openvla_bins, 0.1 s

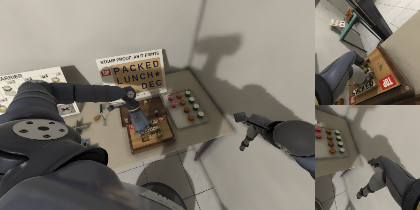R 328 109 482, 0 61 79, 49 -69 53, 96, tips 15 -12 123, 21 106 124, 4 106 125, -13 107 122, -28 104 102. L -84 144 690, 17 57 80, -31 -74 59, 6, tips 15 -32 124, 16 -60 126, 7 -45 63, -10 -42 56, -22 -42 51. Base. Head 29 52. Camera 709, 0 -61 -79

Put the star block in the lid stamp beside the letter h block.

128 128 128 128 128 128 255 128 128 128 128 128 128 128 128 128 128 128 128 128 128 128 128 128 128 128 128 128 0 128 128 128 128 128 128 128 128 128 128 128 128 128 128 128 128 128 128 128 128
